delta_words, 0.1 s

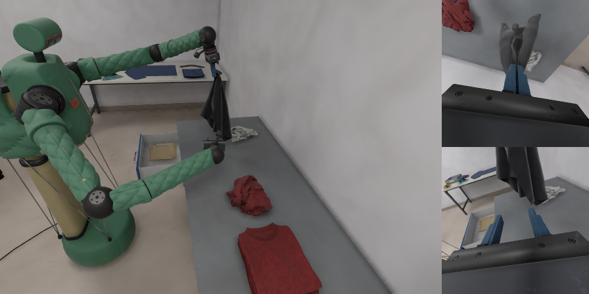R -5 688 1024, -7 24 97, 100 0 7, 50. L -16 413 1289, 19 98 4, -31 2 95, 2. Base. Camera 1814, 3 58 81, 100 -5 0

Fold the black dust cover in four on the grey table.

R near 1 L up 1 near 2 tipaway 0 close 2
